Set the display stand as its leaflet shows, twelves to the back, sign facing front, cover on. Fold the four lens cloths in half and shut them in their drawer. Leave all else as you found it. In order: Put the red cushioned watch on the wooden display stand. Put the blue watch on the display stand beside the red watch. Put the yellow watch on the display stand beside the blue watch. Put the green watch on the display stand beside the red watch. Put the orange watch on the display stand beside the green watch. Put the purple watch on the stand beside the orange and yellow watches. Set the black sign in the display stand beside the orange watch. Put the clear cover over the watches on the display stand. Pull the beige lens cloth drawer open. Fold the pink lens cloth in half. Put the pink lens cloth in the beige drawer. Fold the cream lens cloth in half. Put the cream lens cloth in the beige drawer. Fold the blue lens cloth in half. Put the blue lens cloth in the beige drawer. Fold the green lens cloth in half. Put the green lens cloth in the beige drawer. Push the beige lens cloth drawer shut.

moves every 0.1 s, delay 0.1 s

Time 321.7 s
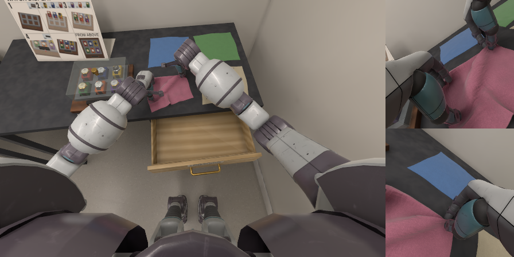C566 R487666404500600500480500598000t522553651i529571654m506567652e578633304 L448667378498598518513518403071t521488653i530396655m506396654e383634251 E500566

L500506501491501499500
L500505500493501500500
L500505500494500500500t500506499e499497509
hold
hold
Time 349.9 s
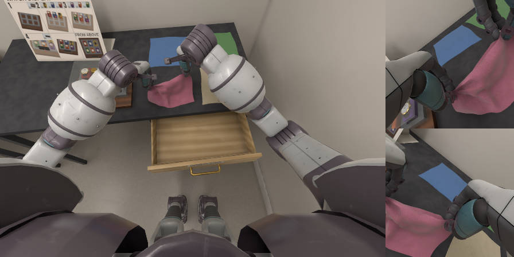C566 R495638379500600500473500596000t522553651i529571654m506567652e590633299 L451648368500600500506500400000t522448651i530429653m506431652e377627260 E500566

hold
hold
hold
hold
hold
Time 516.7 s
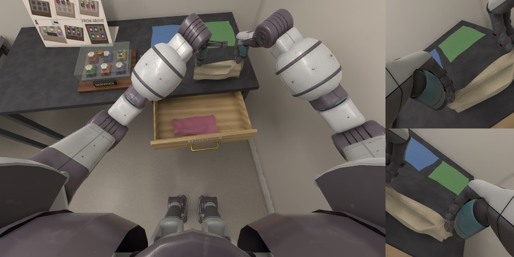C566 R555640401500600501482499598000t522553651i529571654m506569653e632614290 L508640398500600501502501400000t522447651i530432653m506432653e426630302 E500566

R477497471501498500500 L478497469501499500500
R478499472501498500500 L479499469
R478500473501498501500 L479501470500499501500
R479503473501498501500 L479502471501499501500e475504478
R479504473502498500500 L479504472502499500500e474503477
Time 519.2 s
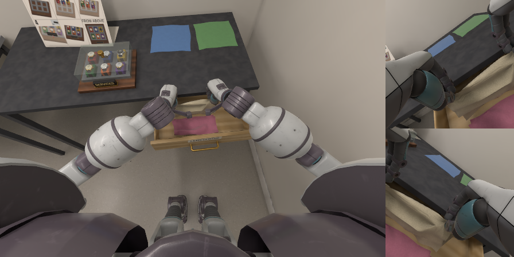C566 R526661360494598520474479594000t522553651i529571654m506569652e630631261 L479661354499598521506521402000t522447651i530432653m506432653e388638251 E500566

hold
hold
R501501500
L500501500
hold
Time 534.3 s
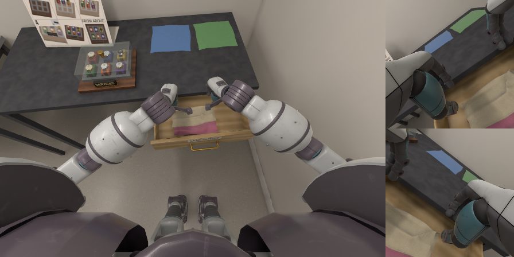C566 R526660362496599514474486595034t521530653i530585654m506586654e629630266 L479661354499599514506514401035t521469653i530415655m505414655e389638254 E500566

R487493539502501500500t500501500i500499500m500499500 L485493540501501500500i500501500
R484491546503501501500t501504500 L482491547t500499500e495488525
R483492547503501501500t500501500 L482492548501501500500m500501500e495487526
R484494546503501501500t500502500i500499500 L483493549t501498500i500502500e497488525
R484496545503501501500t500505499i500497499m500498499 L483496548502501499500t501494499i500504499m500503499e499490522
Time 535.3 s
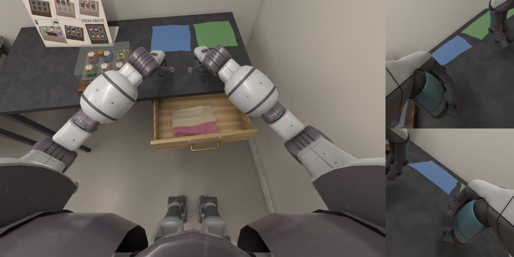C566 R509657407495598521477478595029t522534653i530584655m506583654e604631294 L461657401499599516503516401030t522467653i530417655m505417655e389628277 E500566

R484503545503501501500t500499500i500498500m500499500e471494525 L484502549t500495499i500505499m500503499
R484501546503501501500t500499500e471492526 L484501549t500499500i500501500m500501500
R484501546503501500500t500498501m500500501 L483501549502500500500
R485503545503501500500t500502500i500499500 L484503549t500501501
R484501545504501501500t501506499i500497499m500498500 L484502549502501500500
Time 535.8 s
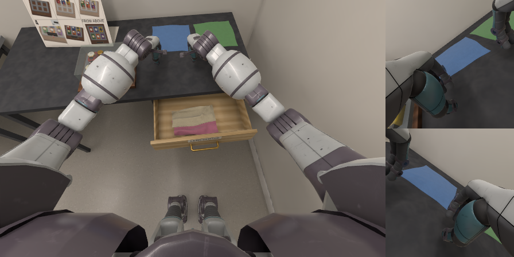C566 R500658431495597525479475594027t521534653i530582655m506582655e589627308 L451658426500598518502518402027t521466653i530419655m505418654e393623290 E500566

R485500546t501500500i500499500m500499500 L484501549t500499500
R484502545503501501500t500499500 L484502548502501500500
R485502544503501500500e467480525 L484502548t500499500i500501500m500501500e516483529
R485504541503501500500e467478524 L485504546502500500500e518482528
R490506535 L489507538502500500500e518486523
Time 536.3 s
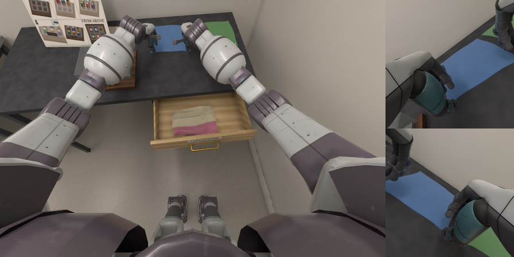C566 R492658454494596528480471594025t522536653i530581655m506581655e571619321 L442658451500598519501519402026t522465653i530419655m505419654e401615306 E500566

R494510526 L494510528e517490518
R498513519 L497513520
R498511515 L499512516
R498510510 L499511510501500501500
R500511504 L500512504
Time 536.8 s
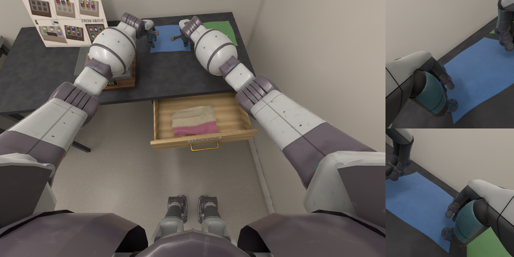C566 R489663466494595530481470593025t522536653i530581655m506581655e558610328 L439663464501598520501520402025t522465653i530420655m505419654e409609316 E500566

R500510501 L500511501
R500508500 L500508500
R500506500 L500506500
R501504500 L500505500
hold
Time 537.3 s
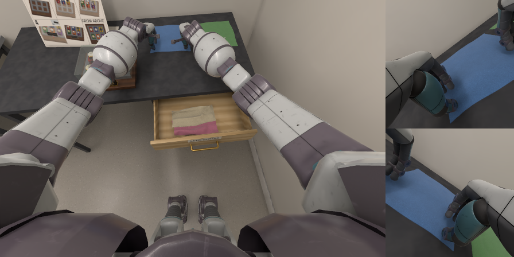C566 R488667467494595530481469593024t522536653i530581655m506581655e555610329 L439667465500598521501521402025t521465653i530420655m505419654e412609317 E500566

hold
Rt499499501 L501503500
hold
Rt499498501
R500502501 Lt500501500
R500503500 L500502500
R501503496t499497501 L501502495t500502500
R503503490t499496501 L502502489
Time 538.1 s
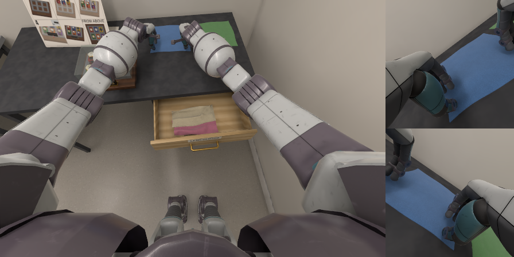C566 R488667467494595530481469593023t521538653i530581655m506581655e555610329 L439668465500598520501520402023t521463653i530420655m505419654e412609317 E500566

R504502484t499494501 L502502484
R503502480t499492501 L502501481t501506502
R503501478t499490501 L503501478
R504502477500500500500 L503501476t501508502
R504502475t500490501 L503502474
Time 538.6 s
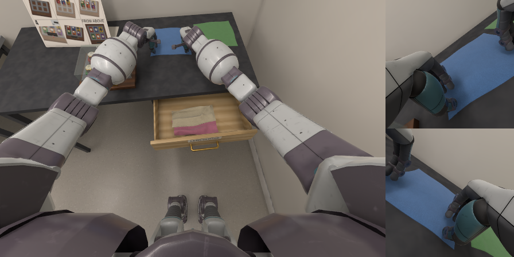C566 R490667458494595530481469593023t521537653i530581655m506581655e562617323 L441668455500598521501521402022t521462653i530420655m505419654e407614310 E500566

R505502473e521515483 L504502473t500508501
R504502472 L504502472
R505503471t500491502 L504502470
R504503471 L504503470t499507501e483508478
R505503471 L503503470
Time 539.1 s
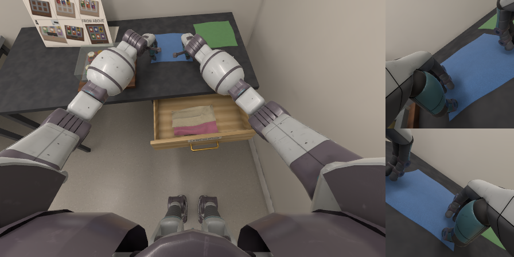C566 R492668444494595531481469593024t522536653i530581655m506581655e572625314 L443668442500598521501521402024t522464653i530420655m505419654e400620299 E500566

R504503471 L504503471t499507502
R505504472 L504503472
R504504473 L503503473
R504503475e515509484 L503503474t499508501
R503503477e514507486 L502503476t499509501
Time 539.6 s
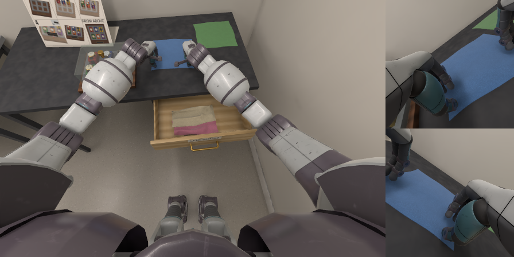C566 R495667430494595531481469593024t522536653i530581655m506581655e580632305 L445668428500598521501521402023t522463653i530420655m505419654e393624289 E500566

R503503479e511507487 L503503479
R503504482e509506488 L502503482
R503504485t498491502 L502503485
R502503490t498490502 L501503490
hold
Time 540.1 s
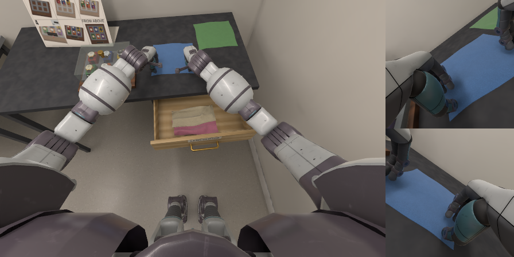C566 R496667421494595531481469593024t522537653i530581655m506581655e585635299 L447667419500598521501521402025t521465653i530420655m505419654e390626282 E500566

Rt498489501
hold
L500503499500500500500
R501501499 L500501499
R501498499 L500499499
R501495500 L500495500
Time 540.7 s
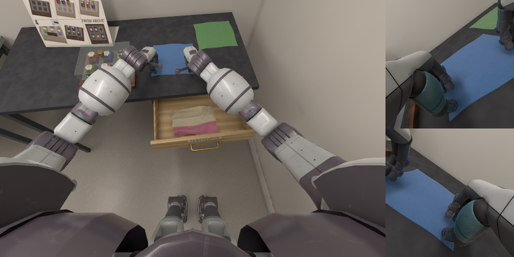C566 R496667420494595530481469593026t522535653i530581655m506581655e586635298 L447667418500598521501521402025t521465653i530420655m505419654e389626281 E500566

R501492501t498492501i500501500 L499492501t499507501i500499500m500499500
R500492505498500500500t499497500 L499492505499500500500t500502500
R499494510496501500500t501504499i500502500m500502500 L500495509497500500500t500497499i500498500m500498500
R499498516493501499500t501507499 L500499515495500500500t501495499i500498500
R500501520491501499500t501505499i500502500m500503500 L499502519494500500500i500498500m500498500
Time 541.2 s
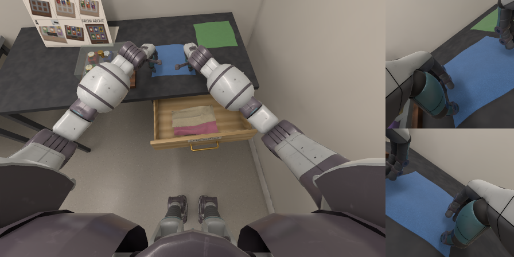C566 R496664422494596528482471594034t520527654i530582655m506581655e585633301 L447664420500598519501519402033t521471654i530419655m505418654e389625284 E500566

R500501522491501499500i500502500 L499502522493500500500t500499500i500498500m500498500
R500502521491502498500t501500500i500502500m500502500 L499502521493500500500i500498500e511487526
R500502521491502498500t500498500i500502500m500502500 L500501520494500500500t500502500i500497500m500498500
R499501521491501499500 L498500520494500500500t500501500i500499500
R499502521491501499500t500497500i500502500m500502500 L499502520493500500500t500503500i500498500m500497500
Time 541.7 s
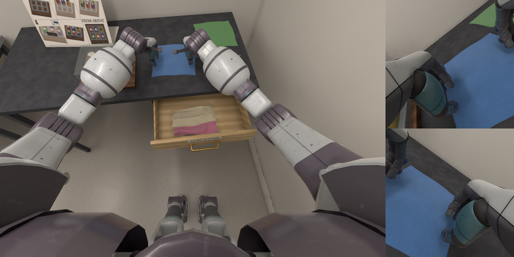C566 R496664433498599513484487598033t521531653i530585655m506585655e577625313 L446664430500600508501508400033t521469654i530415655m505415654e395619296 E500566

R500502521491501499500t500499500m500501500 L500501521494500501500t500501500i500499500m500499500
R500502518492501499500t500498500i500502500m500502500 L500502517495500501500t500502500i500498500m500498500
R500504513495501499500 L500504512497500500500i500498500
R500505506498501499500i500501500 L499506506498500500500
R500506501 L500505502
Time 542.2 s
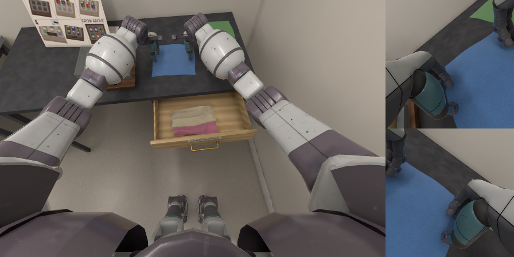C566 R496665442500600498485502599039t521528653i530587655m506588655e567616323 L445666438500600498501498400038t521471653i530413655m505413654e402614307 E500566

R500507499500500500500e502500501 L500506500
R500508499 L500507499
R501507501 L500507500
R500505501 L500505500
R500503500 L499503500
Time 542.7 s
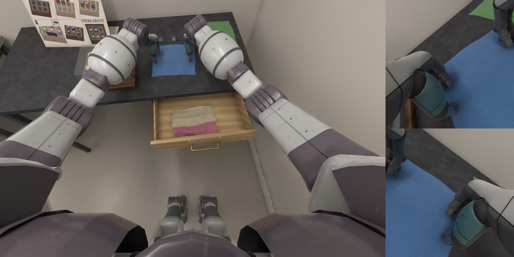C566 R496668442500600497485503599039t521528653i530588655m506588655e566615324 L445668439500600497501497400039t521472653i530412655m505412654e403615307 E500566

L499503499
Lm501499500
hold
Li499500500
R500502500500500500500
R500502500501500500500t500501500m500499500 Lt500499500i499502500m500501500
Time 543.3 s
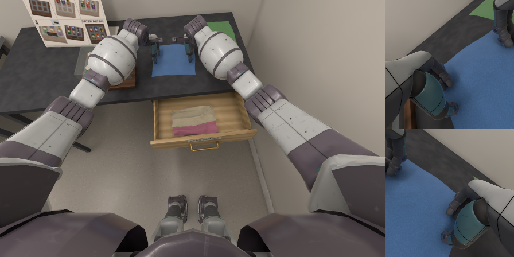C566 R496669442500600498485502599040t521528653i530588655m506588655e566616324 L445669439500600498501498400039t521472653i530412655m506412654e403615308 E500566

Ri500498500m500498500 L499502500i500502500
hold
Li500503500
Lt500499500i500501500
Rt501507499i500495499m500497499 Lt501495499i500503499m500501500
Rt501513497i500491498m500495498 Lt500499500i500502500
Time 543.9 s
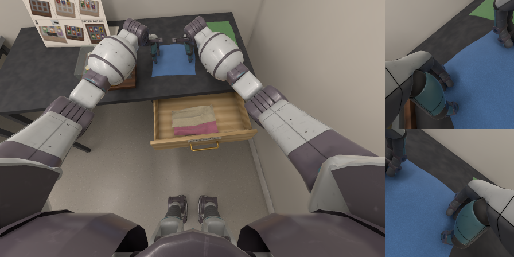C566 R496669442500600499485501599037t521529653i530588655m506586655e567616323 L445668439500600498501498400037t521470653i530412655m506413654e403615307 E500566

Rt501515497i500489498m500495499 Lt500498500i500503500
Rt501513497i500489498m500495499 Lt500494499i500506499m500502500
Rt499492502i500503501m500502501 Lt500499500i500503500m500502500
Rt499488503 Lt500497499i500504499m500501500
Rm500504502 L500502499500500500500t501493498i500507498m500503499
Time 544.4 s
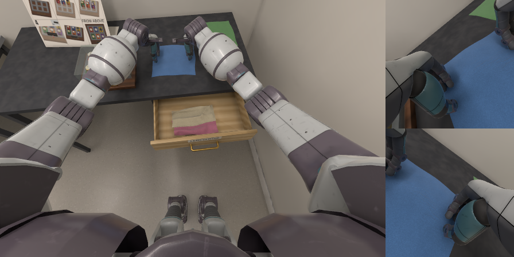C566 R496669442500600499485501599020t522540652i530579653m506582653e567616323 L445668439500600498501498400031t522465653i530414655m506415654e403615307 E500566

R500501500t500497501i500503501m500501501 Lt500501500i500503500m499502500
Rt500499501m500500501 Lt500502500m499500500
Lt500496500i500502500m500502500
Ri500502501 Lt500503501i500499500m500501500
Rt500502500i500500501m500499500 Lm500500501
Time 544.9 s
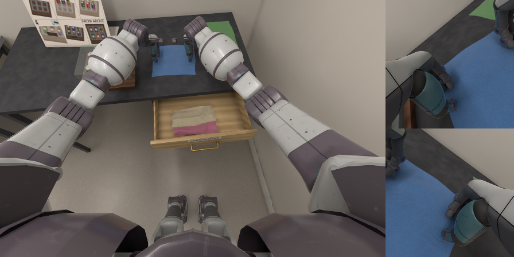C566 R496669442500600499485501599028t521534654i530582654m506583655e567616323 L445669439500600498501498400024t522462652i530418654m506416654e403615307 E500566

Rt500507498i500497499m500497499 Lt500499500i500503500m500502500
Rt501511498i500495499m500496499 Lt500500501i500499500m500501500
Rt500507499
Rt500502500i500498500 Lt500494498i500503499m500503499
Rt499492501i500502500m500501500 Lt501487496i499508498m500505498
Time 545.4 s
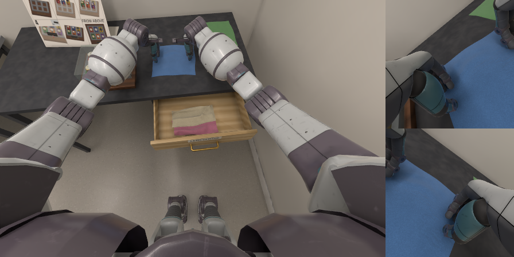C566 R496669442500600499485501599016t522543652i530578654m506580654e567616323 L445669439500600498501498400026t522464653i530418654m506416654e403615307 E500566

Rt499494501i500501500m500500501 Lt501484495i499511498m500507498
Rt500496501i501501501 Lt501488497
Ri500502500 Lm500504500
Rt501504499i500499499m500498499 Lt498515504i501492502m500498502
Rt501507499i500497499 Li501491503
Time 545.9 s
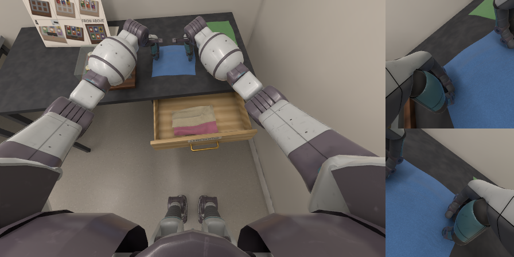C566 R496669442500600499485501599022t521538653i530580654m506580655e567616323 L445669439500600498501498400001t523448649i529429652m506424653e403615307 E500566

Rt500505499i500497500
Lm500498501
Li500497501
Li500497501
Rt500499500m500499500 Lt500499500m500501500
R500502500t500497500i500501500 L500502500501500500500
R500502500501500500500t500495501 L500503500t501500500i500499500
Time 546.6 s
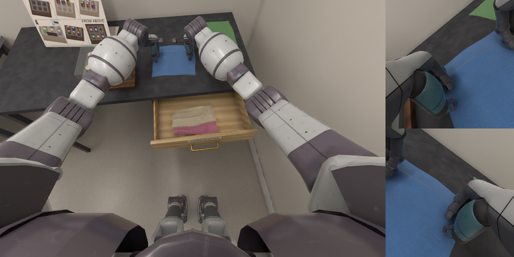C566 R496669442500600499485501599015t522543652i530577654m506579654e567616323 L445669439500600498501498400022t521463653i530422654m506421654e403615307 E500566

Ri500501501m500500501 Lt501496499i500503499m500501499
R500502500t500497501i500503501 Lt501491498i500506498m500503499
Rt500503500i500499500m500499500 L500503501501500500500t502486496i500510497m500505498
Rt501509498i500495499m500496499 Lt501485496i500510497
R500503500t501513497i500492498m500495498 Lm500504499
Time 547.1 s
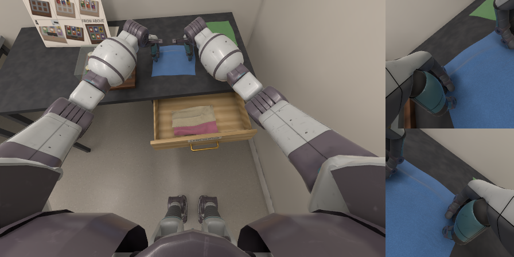C566 R496669442500600500485500599018t522540653i530578654m506578655e567617323 L445669439500600500501500400009t522456651i530428652m506424653e403616306 E500566

Rt501510497i500494498 Lt500495499
Rt499492502i500504501m500501500 Lt500498500i500502500
Rm500502501 Lt499501501i500500501m500500501
Rm500502502 Lt499503501i500499501
Rt499492502i500504502 L499502500t499504502i500498501
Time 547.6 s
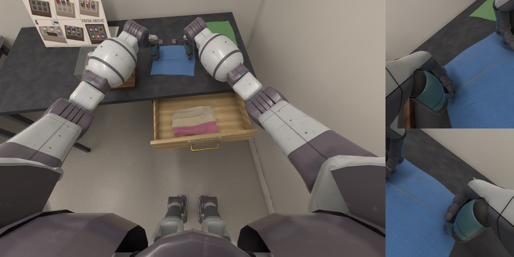C566 R496669442500600500485500599009t522545652i530574653m506576654e567617323 L445669439500600500501500400000t523450650i530431652m506427653e403616306 E500566

Rt499493501i500504501m500501501 Lt499504501
R500503500500500500500t499493502i500504501m500502501 Lt499503501m500500501
Rt499493502 Lt499504501i500498501
R501501501t500493501i501504501 L499500500m500499501
R501497501t500493501i501504501m500502500 L499497500t500504501i500497501m500498501
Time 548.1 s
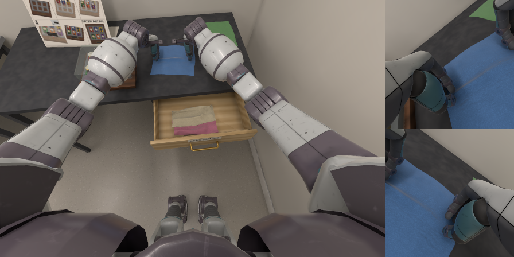C566 R496669442500600500485500599016t521540653i530577655m506577655e567617323 L445669439500600500501500400005t522454652i530430653m506427654e403616306 E500566

R501494499t500492501i501505501m500504500 L499494500499500500500t500506501i500495501m500496500
R500492497500501500500i500504500 L500493500499501500500t500509501i500491501m500493500
R500494495500502500500t500500499i499501500 L500495499499502500500t500504501i500496501m500497501
R500498492499503500500t500500499i499501499m500503499 L500499497t500505500i500495500m500496500
R500500492499503500500t500501499i500500499m500501499 L500501497t500502500i500498500m500498500
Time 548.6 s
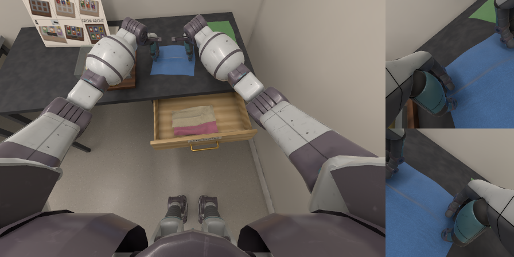C566 R496666440500600500487500599028t521533654i530582655m506581655e568617322 L445666438500600499499499400021t521462653i530422655m506421655e402615306 E500566

R500500493500502500500t500497500i500504500m500504500 L500502499t500505500i500495500m500495500
R500501494500502500500t500498500i500503500m500502500 L500502500t500506500i500494500m500494500
R500503496t500495500i500505500m500505500
R499503498t500498500i500502500m500502500 L501502500m500498500
R500504499t500495500i500504500m500505500 L500503500
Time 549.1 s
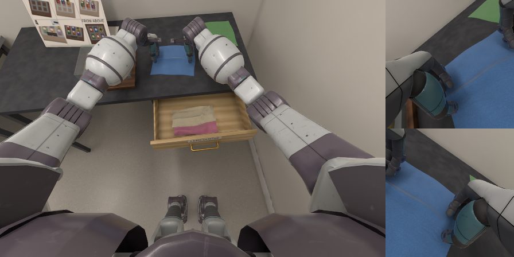C566 R496666437500600500491500600036t521530653i530587654m506586654e569619320 L445667438500600499499499400034t521469653i530415655m506414654e401615306 E500566

R500506500t500496500i500504500m500504500 L500505499
R500506500m500504500 L500506499
R500505500 L500505500
R500504500
R500504500
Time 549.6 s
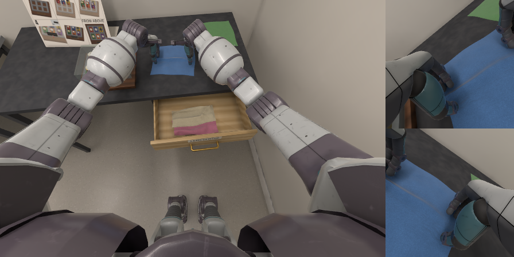C566 R497669437500600500491500600045t521526653i530591655m506591654e569620320 L445669438500600499499499400035t521470653i530414655m506415654e402616306 E500566

hold
hold
R500502499501500500500t501499500 L500502500501500500500
Rt501500500i500499500m500499500 L500502499502500500500
R500503500501500500500t501504500i500498500 L500502499502500500500
Rt501507500i500496500m500498500
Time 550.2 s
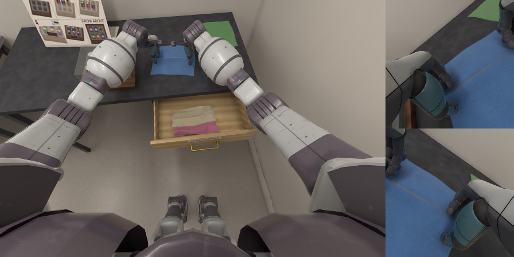C566 R496669437500600500491500600044t521526653i530591655m506591654e569620320 L445669438500600500499500400035t521470653i530414655m506415654e402616305 E500566

Rt501511498i500494499m500497499
R500503501t502514497i500493498m500496499
Rt501499500i500501500m500499500
Rt500492502i500504501m500500501 Lt501501501
R500501500
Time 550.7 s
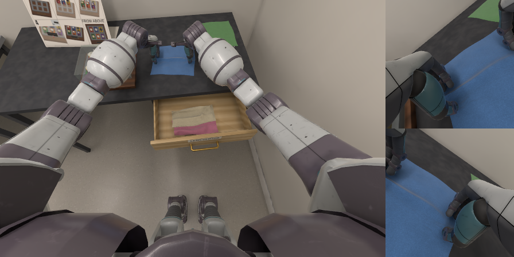C566 R496669437500600501491499600029t522536651i530584653m506588653e569620319 L445669438500600501499501400035t521469653i530414655m506414654e401616305 E500566

Rt499494502i500501501m500500501
Rt500499500i500499500
Rt500505499i500495499m500498499
Rt500510498i500492498m500496499
Rt501513497i500491498m500495498 Lt500499500i500502500m500501500
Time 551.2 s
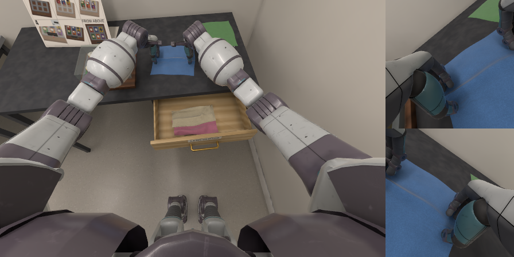C566 R496669437500600501491499600033t522533652i530585654m506587654e569620320 L445668438500600501499501400034t521469653i530414655m506414654e401616305 E500566

R500502501501500500500t501515496i500492498m500495499
Rt501512497i500494499m500495499 Lt500498500m500501500
Ri500496500
Rt500503500i500497500m500497500 Lt501492498i500504499m500502499
Rt500502500i500497500m500497500 Lt500496500i500503500m500503500
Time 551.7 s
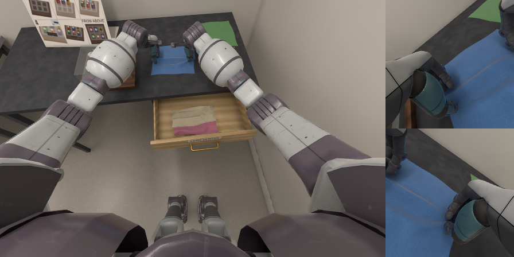C566 R496670437500600502491498600007t523550649i530574652m506580652e569621319 L445668438500600501499501400033t521469654i530416655m506416654e401616305 E500566

Rt500499501i500499500 Lt501495499m500501500
Rt499496502i500502501m500499501 Lt501490498i500504499m500502500
Rt499494502i500503501 Lt500499500i499500500m500499500
Rt499495502i500503501 Lt500496500i500502500m500501500
Rt499494502i500503501m500501501 Lt500503501i500499501
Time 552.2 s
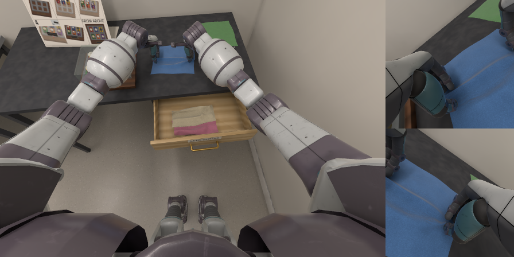C566 R496669437500600502491498600009t522546651i530575653m506577653e569621319 L445669438500600501499501400024t521464653i530420654m506418654e401617305 E500566

Rt499494502i500503501 Li500502500m500504500
Rt500494502i500502501 Lt501494499i500504499m500502500
Rt500494502 Lt501486497i500508498m500504499
Rt500493502 Lt502480495i500510497m500504498
R500503500t500493501 Lt501485496m500504499
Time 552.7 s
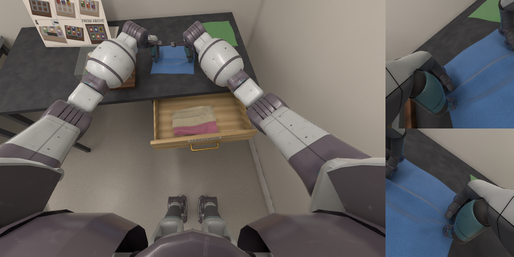C566 R496669438500600502491498600016t522542653i530578654m506578654e569621319 L445669438500600501499501400012t522457652i530427653m506422654e401617305 E500566

Rt500493501 Lt500495499i500503500
Rt500492501 Lt500502501i500500501
Lt500503501
Rt500497501i500499500m500499500 Lt500503501
Rt500503500i500498500 Lt499504502i500499501m500500501
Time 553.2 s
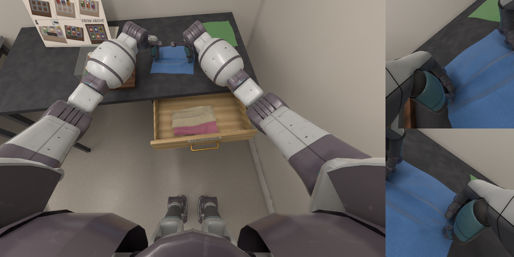C566 R496669438500600502491498600018t522539653i530578654m506578654e569620319 L445669438500600501499501400003t522451651i530429653m506425653e401617305 E500566

Rt501510498i500493498m500497499 Lt499504502i500498501m500499501
Rt502517495i500489497m500495498 Lt499504502m500500501
Rt502517495i500490497m500495498
Rm500496499
Lm500501500
